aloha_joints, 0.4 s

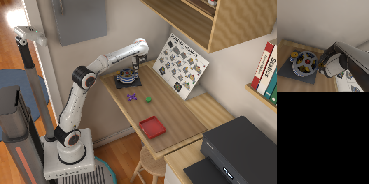R joints -32 21 74 10 72 -77, 557 440 116, 1 0 -100, 18 98 0, 15, tips 21 47 177, 34 82 178, 9 84 178, -15 61 80, -31 59 72. Torso joints 269. Base. Camera 215 -1037 1245, 18 73 -67, 97 -23 1
[-0.553, 0.368, 1.290, 0.183, 1.259, -1.348, 0.11, 0.021, 0.047, 0.177, 0.034, 0.082, 0.178, 0.009, 0.084, 0.178, -0.015, 0.061, 0.080, -0.031, 0.059, 0.072, 0.269, 0.000, 0.000, 0.000]

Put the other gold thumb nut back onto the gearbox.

[-0.555, 0.368, 1.304, 0.191, 1.243, -1.350, 0.00, 0.023, 0.062, 0.173, 0.032, 0.074, 0.176, 0.009, 0.079, 0.176, -0.015, 0.061, 0.080, -0.030, 0.059, 0.073, 0.269, 0.000, 0.000, 0.000]
